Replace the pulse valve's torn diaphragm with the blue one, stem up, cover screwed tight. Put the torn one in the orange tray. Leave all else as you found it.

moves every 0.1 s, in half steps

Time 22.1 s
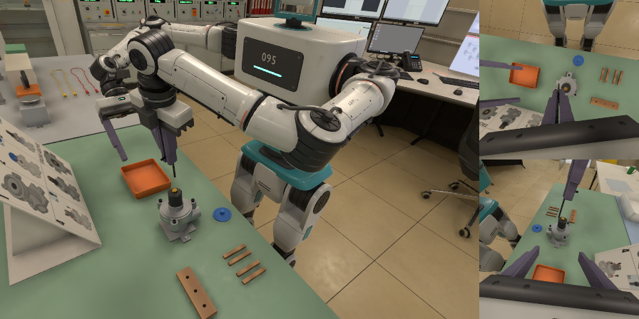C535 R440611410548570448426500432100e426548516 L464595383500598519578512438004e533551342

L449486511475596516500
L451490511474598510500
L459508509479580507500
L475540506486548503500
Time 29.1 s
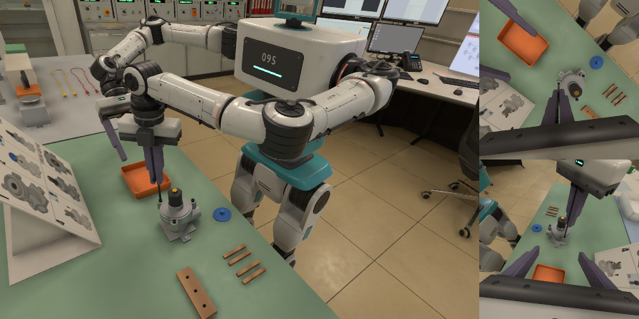C535 R440611410548571448427500432100e426548517 L456614384500600500598500483004e523552351

L493500504500616500500
L495500505500616500500
L495500505500606500500
L497500505500588500500
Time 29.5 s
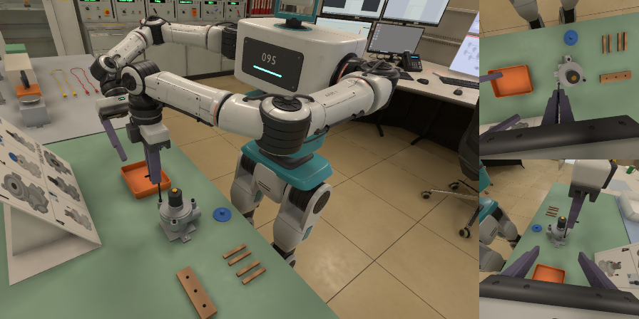C535 R440611410548571448427500432100e426548517 L454614385500600500551500414004e522551353

L498500502500560500500
L500500502500534500500
L500506500500514500500
L500510500
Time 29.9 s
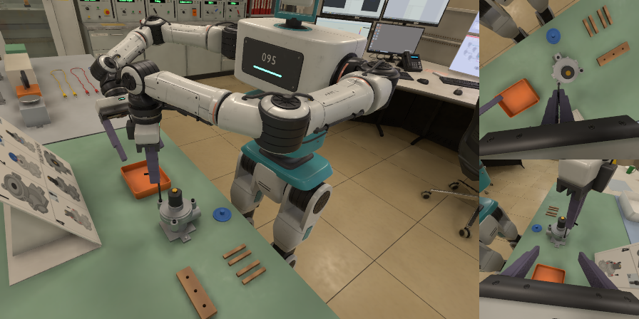C535 R440611410548571448427500432100e426548517 L454615385500600500523500403004e522551353

L500508500
hold
hold
L502502498500452500500
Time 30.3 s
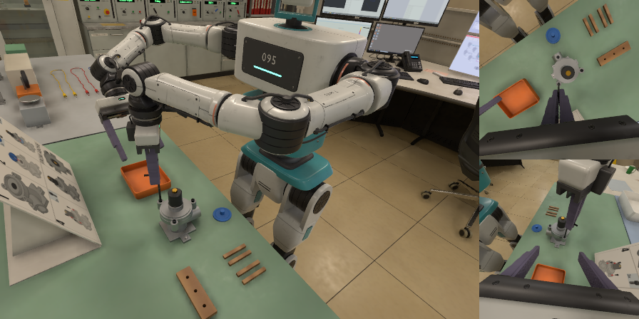C535 R440611410548571448427500432100e426548517 L454615385500600500528500404004e522551353

L503502495500402500500e503512497
L505502493502384500500
L505502495502384500500
L507502496500384500500
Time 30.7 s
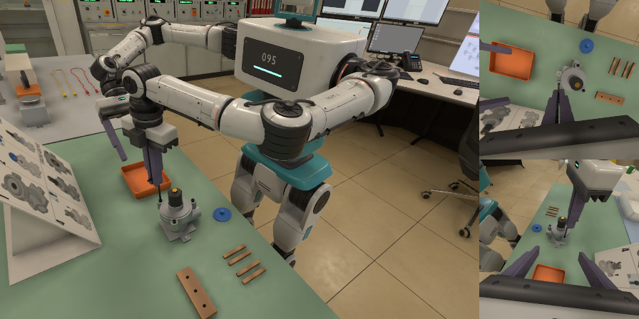C535 R440611410548571448427500432100e426548517 L455615384500600500591500459004e523553352

L508502498500384500500
L508502500500384500500
L506502501500384498500
L507502503500384498500
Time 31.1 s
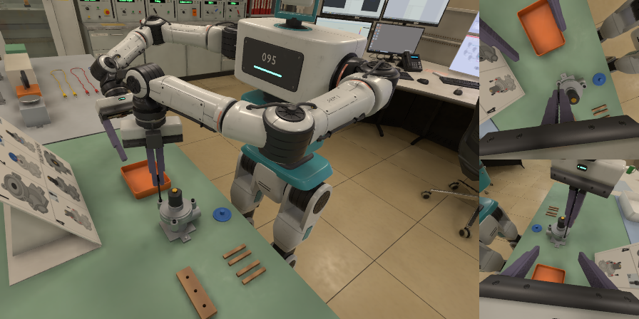C535 R440611410548571448427500432100e426548517 L457615384500600500589500545004e524554351

L507502505500384500500
L505502505500384500500e504516499
L503502505502384500500
L502502508500384498500
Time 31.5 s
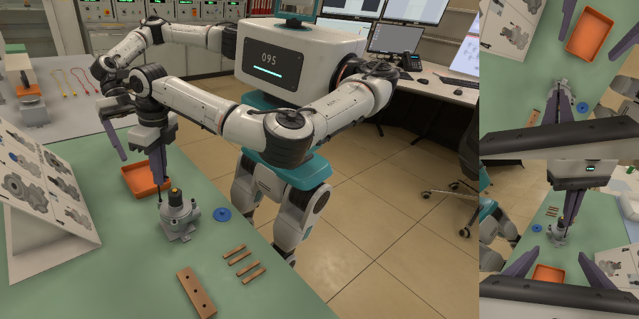C535 R440611410548571448427500432100e426548517 L457615385500600500521500598004e524557351

L502502508500384498500
L499502506500384500500
L499502506500384500500
L497502507500384500500
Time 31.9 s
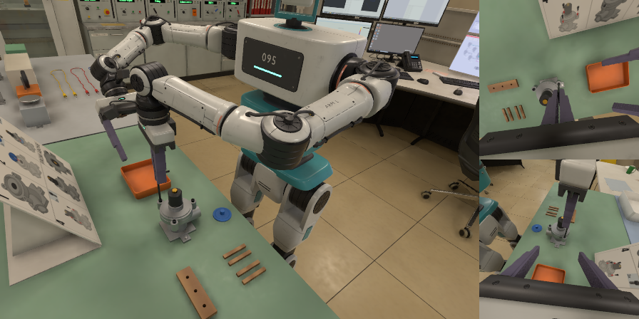C535 R440611410548571448427500432100e426548517 L457615387500600500438500578004e523558352

L495502505500384500500
L495502503500384498500e493518514
L492502502502384498500
L494502501502384500500e493506508
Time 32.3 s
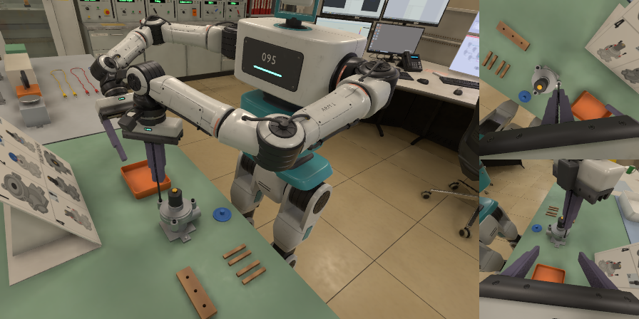C535 R440611410548571448427500432100e426548517 L456615387500600500400500501004e522561354

L494502499500384500500e498492500
L493502497500384500500
L493502497500392498500
L498496498500432498500
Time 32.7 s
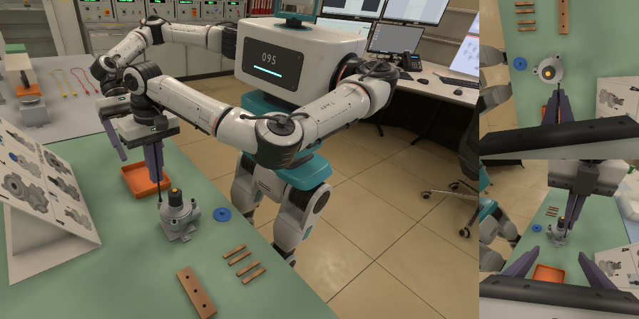C535 R440611410548571448427500432100e426548517 L454615387501600500431500428004e521561355

L500492500500484500500
L502490502500546500500
L505494503500594500500
L507500503500614500500
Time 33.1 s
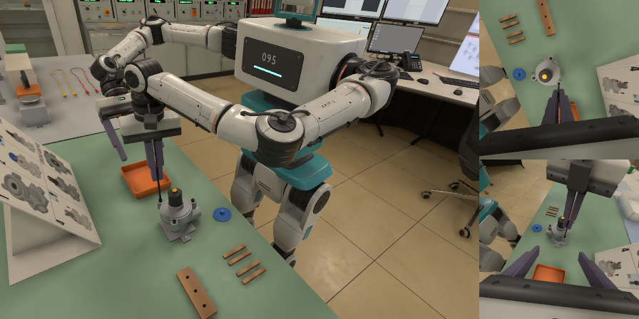C535 R440611410548571448427500432100e426548517 L455614387500600500407500464004e521559355

L508500500500616500500
L506498501502616502500
L506500501502616502500
L507500496500618500500
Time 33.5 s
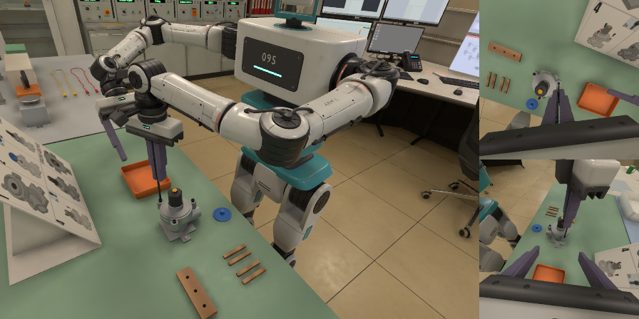C535 R440611410548571448427500432100e426548517 L457614387500600500414500550004e523557353

L505500495500618500500
L503500493500616500500
L503500493500616500500
L503500493500616502500
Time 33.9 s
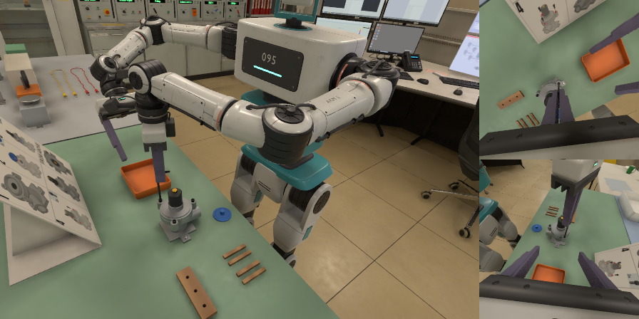C535 R440611410548571448427500432100e426548517 L458614386500600500485500599004e523555351

L501500494500618502500
L498500492500618500500
L496500493500616500500
L495500495500616500500
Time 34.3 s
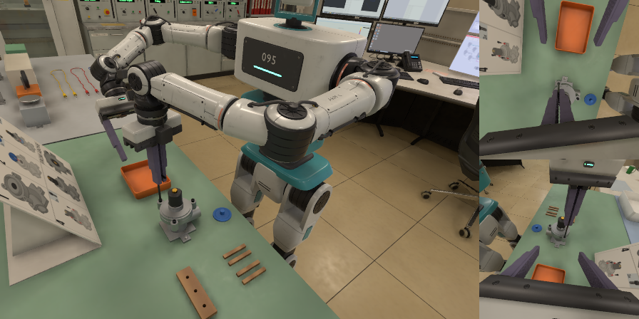C535 R440611410548571448427500432100e426548517 L457614384500600500568500574004e524553350

L495500495500618500500
L493500497500618500500
L494498499500616500500
L492498500500616500500
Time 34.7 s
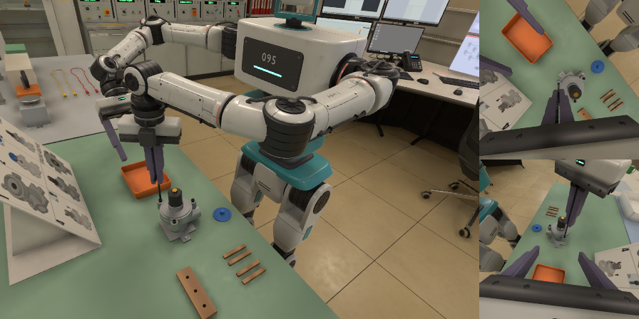C535 R440611410548571448427500432100e426548517 L456614384500600500600500493004e523551351

L492500502500618500500
L495502503500618500500
L495500505500614500500
L495498505500604500500e499506504
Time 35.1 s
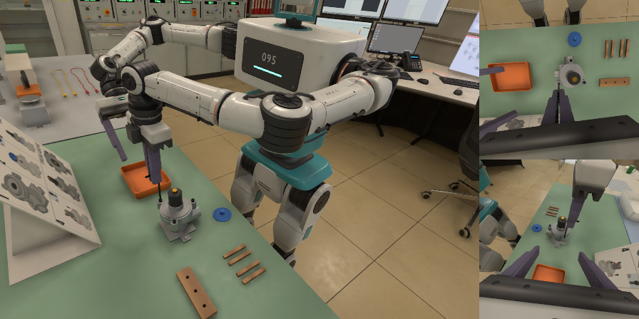C535 R440611410548571448427500432100e426548517 L454614385500600500559500419004e522550352

L497500505500590500500
L498502502500560500500
L498502502500532500500
L500506500500514500500
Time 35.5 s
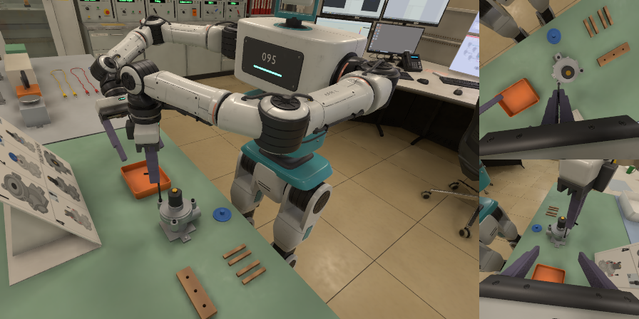C535 R440611410548571448427500432100e426548517 L454614385501600500523500403004e521551353

L500510500
L500508500500502500500
hold
hold
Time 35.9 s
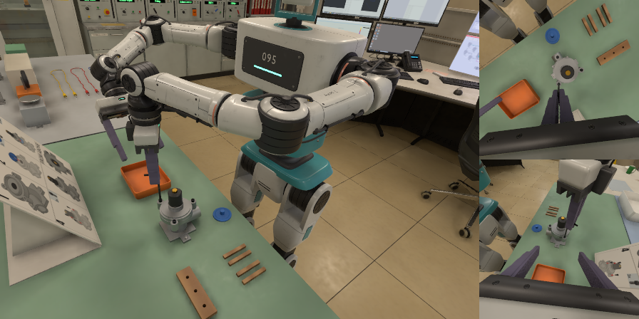C535 R440611410548571448427500432100e426548517 L454615385501600500521500402004e521551353

L502502498500450500500
L503502495500400500500
L505502495500384500500
L507502494500382500500
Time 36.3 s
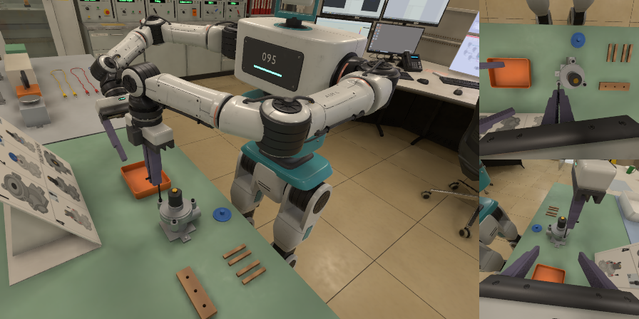C535 R440611410548571448427500432100e426548517 L455615384500600500579500439004e522552352

L507502496500382500500
L508502498500384500500
L508502500500384500500
L508502500502382500500
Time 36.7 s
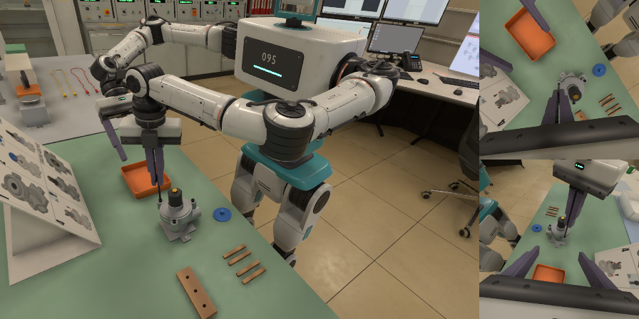C535 R440611410548571448427500432100e426548517 L456615384500600500597500524004e524553351

L507502503502382500500
L507502505500384498500
L505502505500384498500
L503502505500384500500
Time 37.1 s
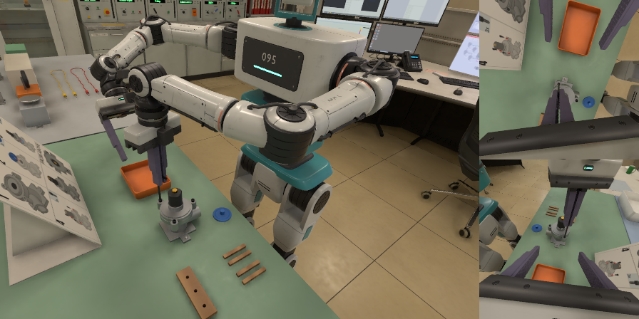C535 R440611410548570448427500432100e426548517 L457615385500600500542500591004e524554351

L503502505500382500500
L501502506500382500500e497514505
L499502506500384498500
L497502507500384498500
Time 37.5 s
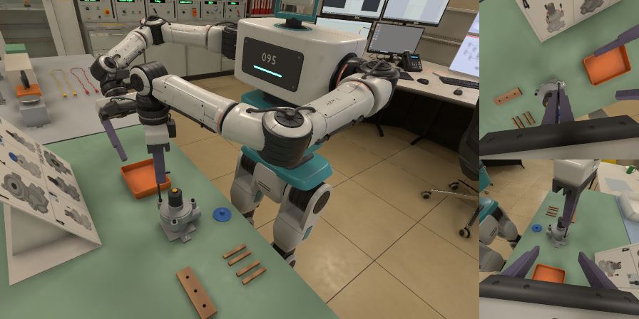C535 R440611410548571448427500432100e426548517 L457615386500600500456500590004e523556351

L497502507500384500500
L495502505500384500500
L495502503502382500500
L492502502502382500500
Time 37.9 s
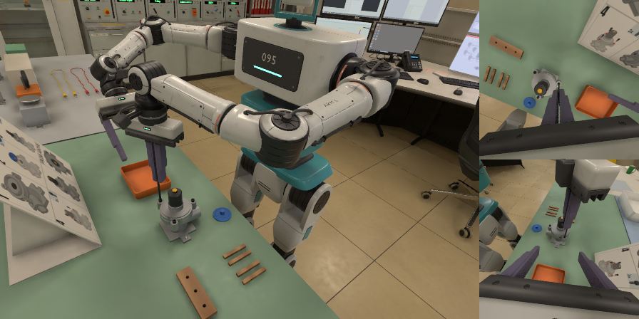C535 R440611410548571448427500432100e426548517 L456615387500600500402500522004e523558353

L492502502500384498500
L494502499500384498500e494516511
L493502497500384500500
L495502497500392500500
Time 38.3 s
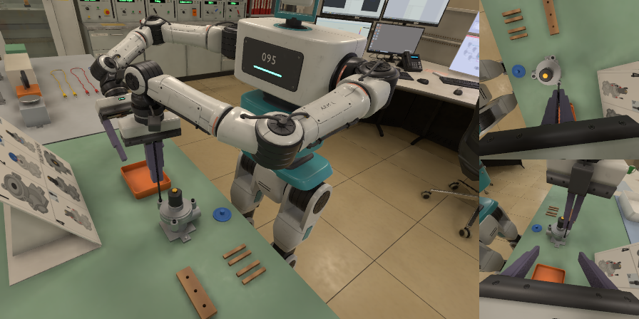C535 R440611410548571448427500432100e426548517 L455615387500600500421500439004e521561355

L497496497500432500500
L500492498500484500500
L502490502500546500500
L505494503500594500500
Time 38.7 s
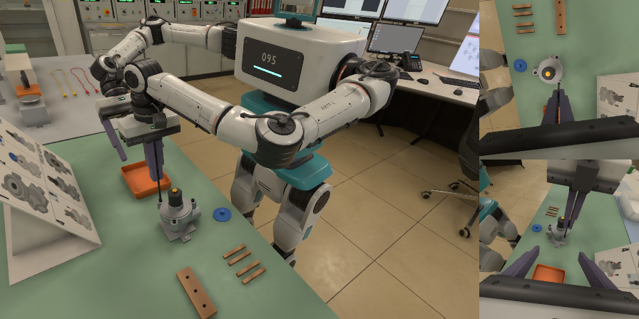C535 R440611410548571448427500432100e426548517 L455614387500600500417500444004e521560355

L507500503500614500500
L507500503500616500500
L506500501500616500500
L506498499502616500500
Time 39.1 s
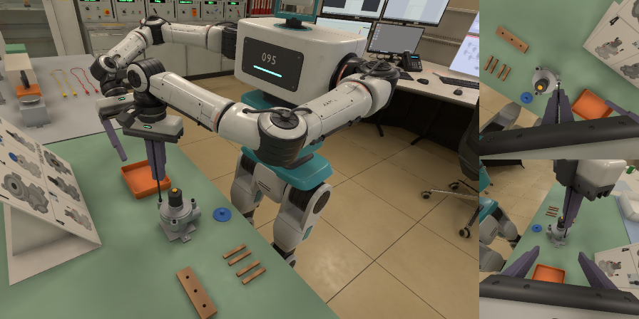C535 R440611410548571448427500432100e426548517 L456614387500600500404500529004e522558354

L507500496502616500500
L507500494500616502500
L505500493500618502500
L503500495500618500500
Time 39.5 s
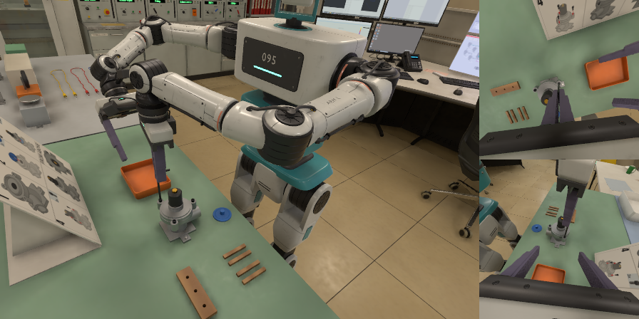C535 R440611410548571448427500432100e426548517 L458614386500600500463500593004e523556351

L501500494500616500500
L500500492500616500500
L498500492500616500500e503500497
L497500495500618500500
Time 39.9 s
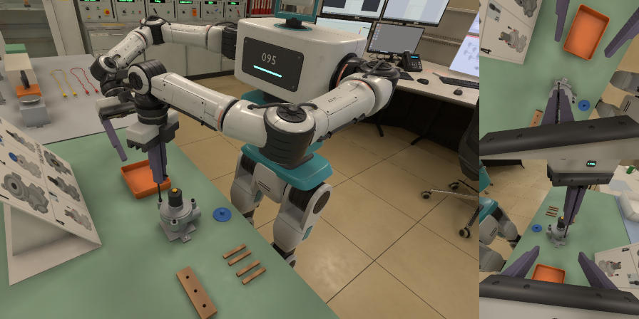C535 R440611410548571448427500432100e426548517 L457614385500600500548500588004e524554351

L495500495500618500500
L495498495500616500500
L493500497500616500500
L493500497500618500500
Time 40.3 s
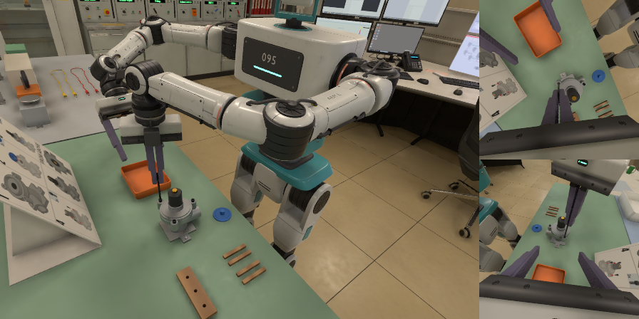C535 R440611410548571448427500432100e426548517 L456614384500600500599500517004e523553351

L494500499500618500500
L492500502500616500500
L493500504500616500500
L493500506500616500500
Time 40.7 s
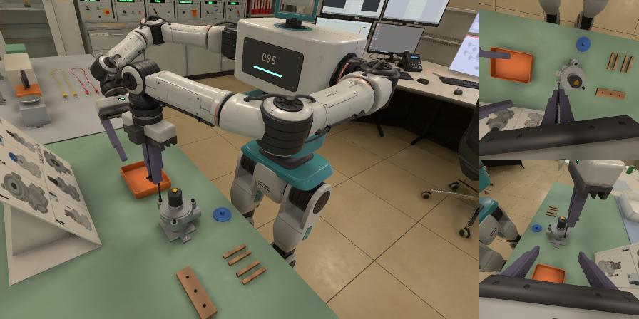C535 R440611410548571448427500432100e426548517 L455614384500600500575500434004e522551352

L495500505500606500500
L497500505500588500500
L498500502500560500500
L500500502500534500500
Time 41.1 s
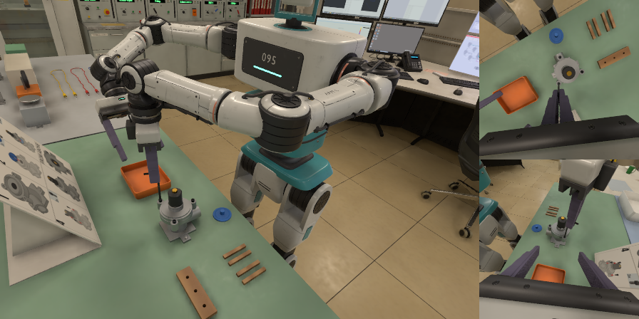C535 R440611410548571448427500432100e426548517 L454614385500600500527500404004e522550353

L500506502500514500500
L500510500500504500500
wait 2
L500502500
hold
L500504500
hold
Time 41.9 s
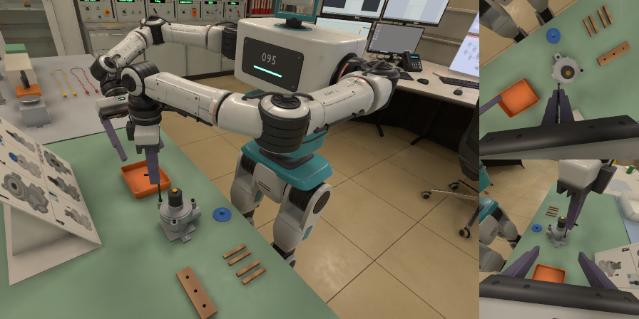C535 R440611410548571448427500432100e426548517 L454615385500600500523500403004e522551353

hold
L503504497500450500500
L505504495500402500500
L505504495500386500500e507514494
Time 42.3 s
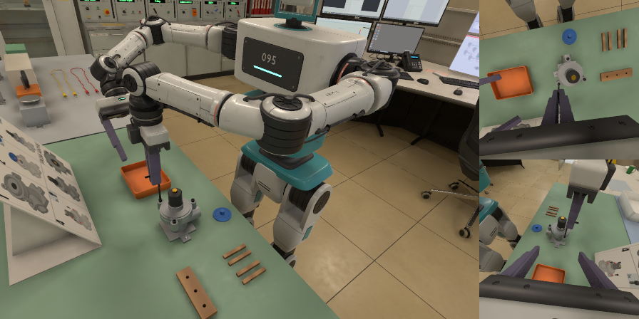C535 R440611410548571448427500432100e426548517 L454615384500600500565500424004e522551352

L505504495502382498500
L507504496502382498500
L508504498500382500500
L508504500500382500500
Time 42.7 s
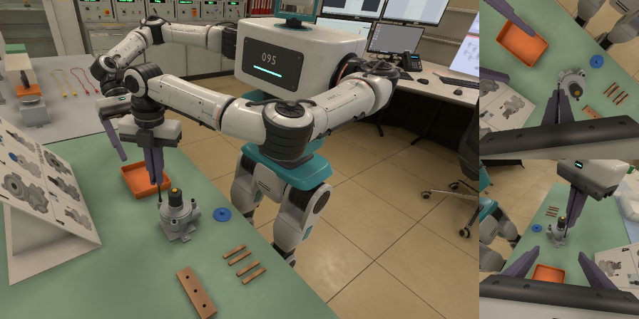C535 R440611410548571448427500432100e426548517 L456615384500600500600500502004e523553351

L508504500500382500500
L507504503500384498500
L507504505500384498500
L507504505500382500500
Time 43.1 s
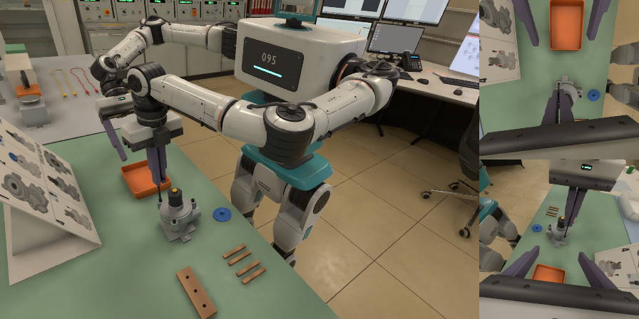C535 R440611410548571448427500432100e426548517 L457615385500600500562500579004e524554351

L506504507500382500500
L504504507502382498500
L502504508502382498500e497520507
L499504506500382498500e499520506
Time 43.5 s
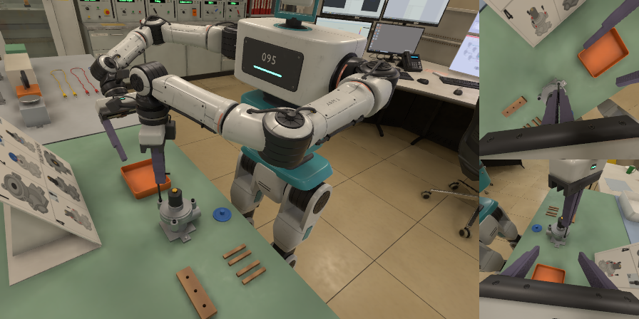C535 R440611410548571448427500432100e426548517 L458615386500600500477500597004e524556351

L499504506500382498500
L497504507500382500500
L497504505500384500500
L495504503502384498500
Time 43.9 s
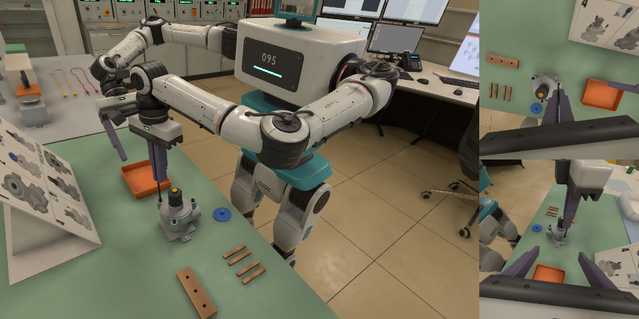C535 R440611410548571448427500432100e426548517 L457615387499600500410499544004e523559352

L494504501502382498500
L494504501500382498500
L494504499500382500500
L493504497500382500500
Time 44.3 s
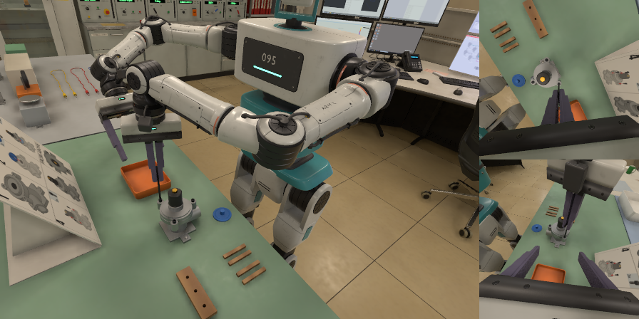C535 R440611410548571448427500432100e426548517 L455615387500600500409500458004e522560354

L495504497500390498500
L498498498500432498500
L500494500502484500500
L504492501502544500500
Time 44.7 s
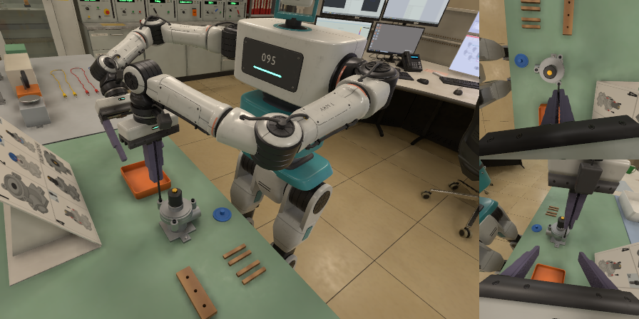C535 R440611410548571448427500432100e426548517 L455614387500600500428500430004e521561355

L507494503500594500500
L507498503500614500500
L507500503500616500500
L506500499500616500500e505500495
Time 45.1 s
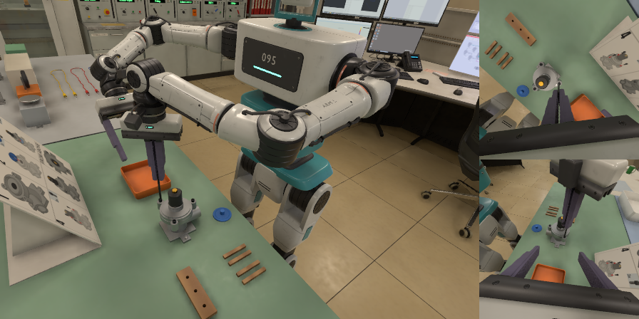C535 R440611410548571448427500432100e426548517 L456614387500600500400500508004e522559354

L506500499500616502500
L506500499500616502500
L505500495500616500500
L505500493500616500500
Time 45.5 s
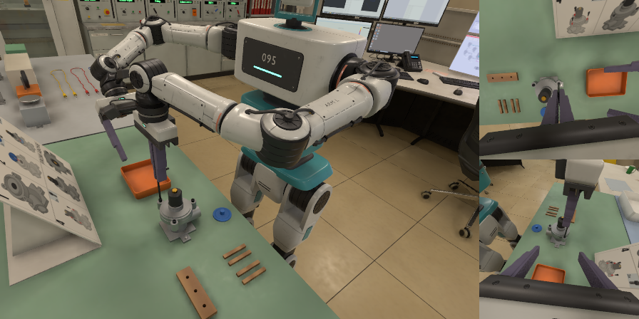C535 R440611410548571448427500432100e426548517 L457614387500600500443500582004e523557352

L505500493500618500500
L503500493500618500500
L501500494500616500500
L498500492502616500500
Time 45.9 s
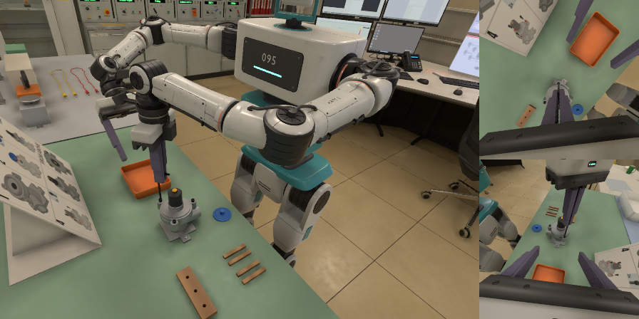C535 R440611410548571448427500432100e426548517 L458614385500600500529500596004e524555351

L496500493500618500500
L494500493500618500500
L493500495500616500500
L493500497500616500500
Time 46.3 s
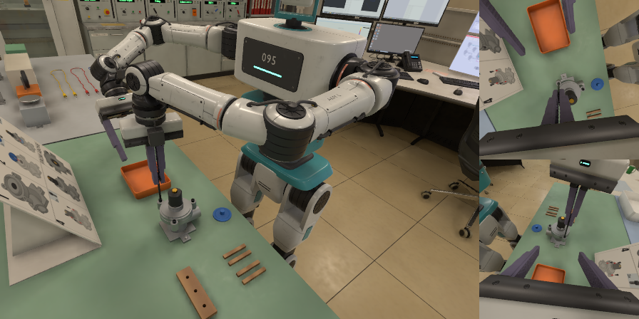C535 R440611410548571448427500432100e426548517 L456614384500600500593500537004e524553351

L494500499500618502500
L494500499500618500500
L492500502500616500500
L493500504500616500500
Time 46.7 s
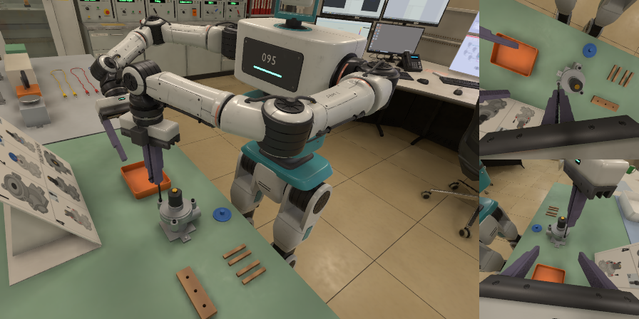C535 R440611410548571448427500432100e426548517 L455614384500600500587500451004e523552352

L495500505500616500500
L497500505500606500500
L497500505500588500500
L498500502500560500500
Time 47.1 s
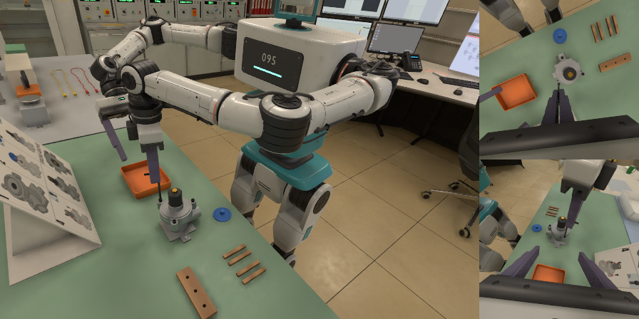C535 R440611410548571448427500432100e426548517 L454614385500600500532500405004e522550353

L498500502500534500500
L500506502500514500500
L500510500
hold
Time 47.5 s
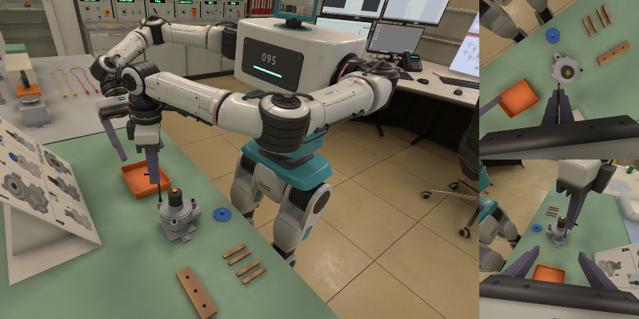C535 R440611410548571448427500432100e426548517 L454615385500600500522500402004e522551353

hold
L502504498500450500500
L503504495500402500500e503516497
L505504495500384500500
